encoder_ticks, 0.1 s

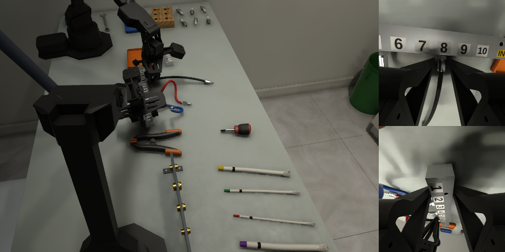R joints 73 16 115 -13 24 -1, 212 -41 22, 22 38 -90, -98 12 -18, 30. L joints 59 22 99 1 66 54, 264 125 27, -7 10 -99, 8 99 9, 23. Camera 151 -651 672, 20 62 -76, 95 -32 0
2878,2230,3352,1898,2327,2034,30,2720,2297,3176,2056,2796,2666,23

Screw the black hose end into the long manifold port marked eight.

2878,2230,3352,1898,2327,2034,26,2753,2361,3084,1988,2925,2742,23
